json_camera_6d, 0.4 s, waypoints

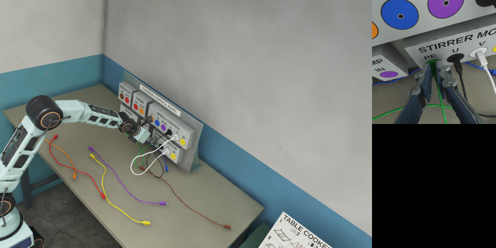R -170 85 1547, 34 33 88, 72 50 -47, 10. Base. Camera 1072, 20 -80 -57
{"arm": {"position": [-0.170, 0.085, 1.547], "rotation": [0.600, -0.797, 0.071, 0.725, 0.504, -0.470], "gripper": 0.010}, "base": [0.000, 0.000, 0.000]}

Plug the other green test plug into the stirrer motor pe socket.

{"arm": {"position": [-0.166, 0.085, 1.551], "rotation": [0.596, -0.801, 0.055, 0.725, 0.507, -0.467], "gripper": 0.000}, "base": [0.000, 0.000, 0.000]}
